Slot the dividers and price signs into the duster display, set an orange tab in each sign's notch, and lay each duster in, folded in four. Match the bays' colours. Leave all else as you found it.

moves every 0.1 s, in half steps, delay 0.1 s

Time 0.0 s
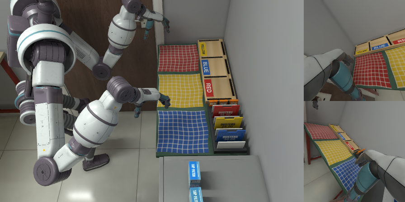C551 R480733429500600500591500541119t521487652i530630654m506630655e379739362 L490729563499600500408499460119t521514652i530370654m506370654e405766537

hold
R507500500500498500500t500503501i500497501m500496500
R518500503500494500500t500507501i500493501m500493500
R534500504500488500500t500510501i500490501m500490500
R547500506500482500500t500511500i500490500m500489500
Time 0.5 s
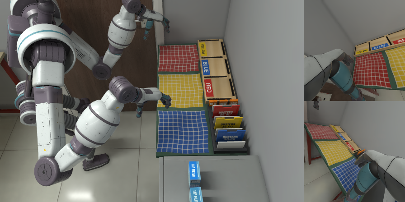C551 R483733429500600500590500543112t521492653i530624655m506625654e380738362 L490728563499600500408499460119t521514652i530370654m506370654e405766537

R560500508500478500500t500510500i500490500m500489500
R570500508500474500500t500510500i500490500m500489500
R575500509501474498500t500511500i500490500m500489500
R576500510501474498500t500511500i500490500m500489500
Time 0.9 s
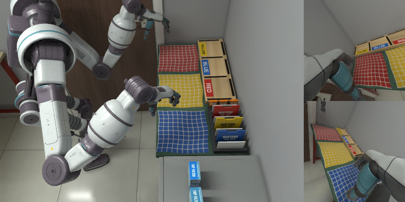C551 R496733431499600499581501559086t522505653i530610655m506611654e392731359 L490729563500600500408500460119t521514652i530370654m506370654e405766537

R576500510501472498500t500511500i500489500m500489500
R576500510501472498500t500511500i500489500m500489500
R576502510501472498500t500510500i500489500m500489500
R576500510501472498500t500509500i500489500m500489500
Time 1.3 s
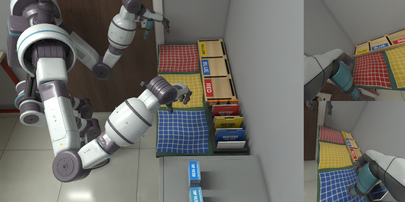C551 R513734433499600500567501574058t521518653i530597655m506597655e407720357 L490729563500600500408500460119t521514652i530370654m506370654e405766537

R576500510501472498500t500509500i500494500m500495500
R575500512501472498500t500507500i500494500m500495500
R560500508501478498500t500503500m500497500
R541500505501486498500t500499500i500498500m500499500
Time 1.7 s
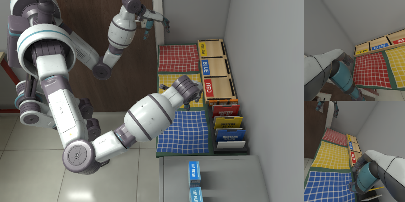C551 R529734436499600500550501586039t521528653i530588655m506588655e423702356 L490729563499600500408500460119t521514652i530370654m506370654e405766537

R525500503501492498500t500504499i500496499m500498499
R521500505501492498500t500502500i500500499m500499500
R520500502501492498500i500501500e517436500
R520500499501492498500e520392497
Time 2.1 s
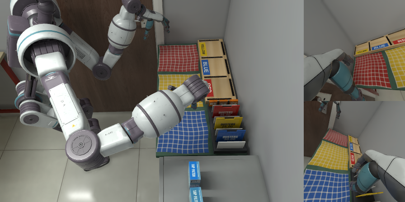C551 R535734436499600500544500590035t522530653i530585654m506586654e429689356 L490728563499600500408500460119t521514652i530370654m506370654e405766537

R522500501500492500500e526354509
R527502504500492500500e539364525
R535498505501490498500e542394535
R535502505500488500500e545424540
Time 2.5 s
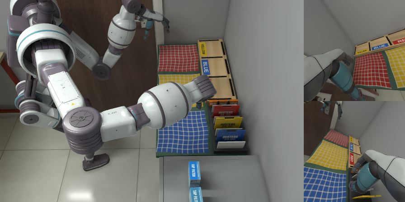C551 R540733437500600500538500592036t521530653i530587655m506586654e435662359 L490728563500600500408500460119t521514652i530370654m506370654e405766537

R535502505500488500500e542450537
R531500505501488498500e538470532
R519502504501492498500
R508500503
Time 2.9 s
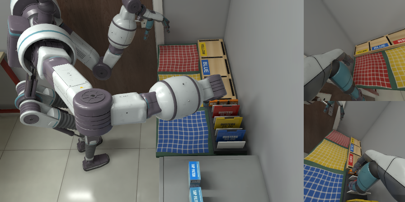C551 R547734438500600500530500595036t521530653i530587655m506586654e444650367 L491729563499600500408499460119t521514652i530370654m506370654e405766537

R502498501500500500500
hold
hold
R508502499500498500500t500503500i500496500m500496500
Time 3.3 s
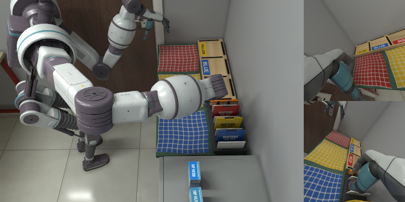C551 R547734438500600500529500596036t521530653i530587655m506586654e446649368 L490728563499600500408499460119t521514652i530370654m506370654e405766537

R517504500500494500500i500497500m500499500
R529506501500490500500t501514497i500490498m500495499
R539506503500488500500t500502500i500498500m500498500
R548508505498486499500t500504499i500496499m500498499
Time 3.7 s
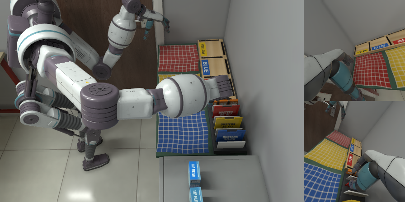C551 R552734438500600500524500597023t522538652i530580654m506583654e449648371 L490728563500600500408500460119t521514652i530370654m506370654e405766537

R554508504498484499500t501511497i500492498m500495499
R554508504500482500500t500499500i500500501m500499500e556518549
R554510504500482500500t500504500i500498500m500498500e554530548
R549516503498486499500t499491502i500506501m500502501e549532545
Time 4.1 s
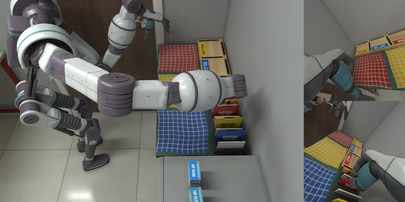C551 R563736439500600500512500599016t522542651i530577654m506579654e461648382 L490729563500600500408500460119t521514652i530370654m506370654e405766537

R542520503498488499500m500502501e542528542
R526532501500492500500t499494501i500504501e531532529
R513542502500496500500e518540513
R506544499e509538501
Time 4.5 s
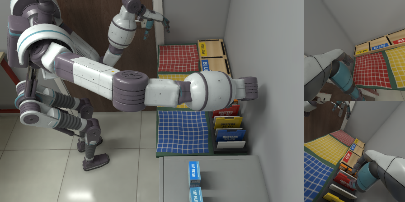C551 R571742440499600500504500600025t521535653i530581655m506581655e470655391 L490729563499600500408499460119t521514652i530370654m506370654e405766537

R501540498e504528498
R501532498
R500522500
R500512500
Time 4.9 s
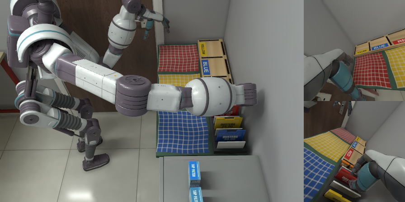C551 R571750439500600500504500600026t521535653i530581655m506581655e472661391 L490728563499600500408499460119t521514652i530370654m506370654e405766537

hold
R500500500
hold
Rt500501500i500498500m500498500
Rt500505500i500494500m500495500
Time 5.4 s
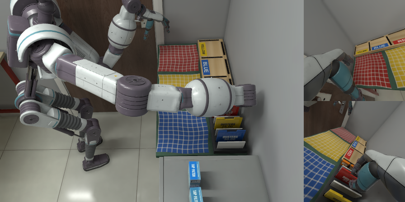C551 R571751439500600500504500600026t521535653i530581655m506581655e472662391 L490729563499600500408499460119t521514652i530370654m506370654e405766537

Rm500495500
Rt500504500i500494500m500495500
Rt500504500i500494500m500495500
Ri500494500m500495500
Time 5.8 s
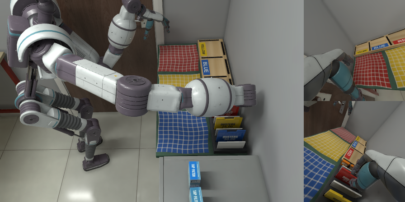C551 R571751439500600500504500600015t521540653i530574655m506575655e472662391 L490729563499600500408499460119t521514652i530370654m506370654e405766537

Rt500504501i500494500m500494500
Rt500504500i500494499m500494499
Rt500505500i500494500m500494500
Rt500506500i500496500m500495500
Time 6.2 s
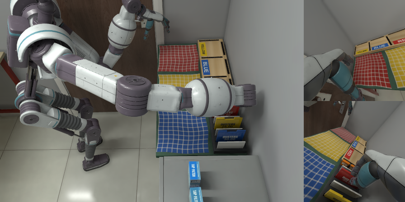C551 R571751439500600500504500600004t521544654i530567655m506568654e472662391 L490729563499600500408499460119t521514652i530370654m506370654e405766537

Rt500507498i500496498m500499499
Rt501514495i500492496m500498498
Rt502520492i499488494m500496496
Rt502518493m500495497
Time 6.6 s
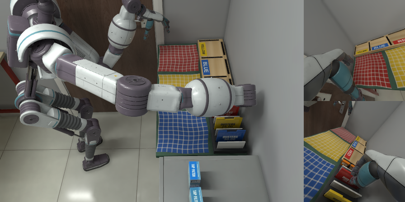C551 R571751439500600500504500600000t521546653i530566655m506567654e472662391 L490729563499600500408499460119t521514652i530370654m506370654e405766537

R500498500t502518494i499486495m501493497
hold
hold
hold
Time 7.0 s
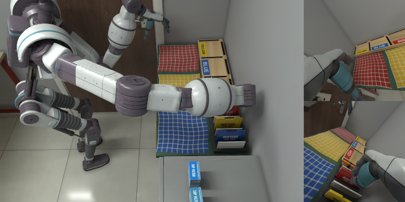C551 R571750439500600500504500600000t521546653i529566655m506567654e472662391 L490729563499600500408499460119t521514652i530370654m506370654e405766537

R500496500
R500494500
R500490500500498500500
R500488500
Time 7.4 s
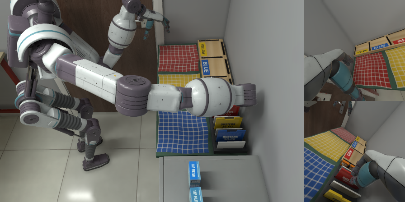C551 R571750439500600500504500600000t521546653i530566655m506566654e472662391 L490729563499600500408499460119t521514652i530370654m506370654e405766537

R500488500
R500488500
R500488500
R500488500
